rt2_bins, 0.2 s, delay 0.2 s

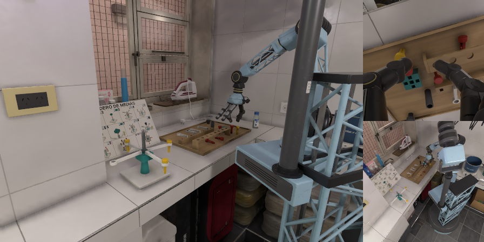R 650 -86 134, -2 7 -100, -14 99 7, 38, tips 0 -32 176, 30 125 157, 0 29 178, -30 123 159. Base. Camera -502 727 503, 90 -34 -27, -35 -94 1

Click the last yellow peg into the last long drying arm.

0 130 123 118 129 128 132 192 128 128 128 128 128 128 128 128 128 128 128 128 128 128 128
